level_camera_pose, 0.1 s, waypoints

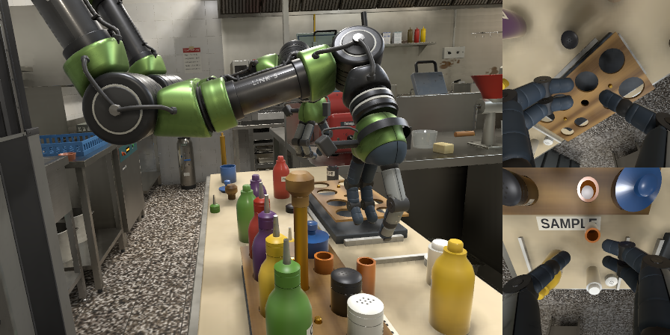R 166 200 477, -1 100 0, -18 -1 98, 39, tips 0 -29 145, 12 28 146, -12 28 146. L 147 184 860, 1 100 0, 68 0 74, 28, tips 0 23 129, 12 -22 131, -12 -22 131. Base. Camera 1238, -1 23 97, 100 5 0
R542550369499600500482499598039t500500500i500500500m500500500 L537546465501600500568500574028t500500500i500500500m500500500 B500500500

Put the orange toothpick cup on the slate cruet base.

R541558371500600500495500600039 L529543476500600500571500570028m500501500
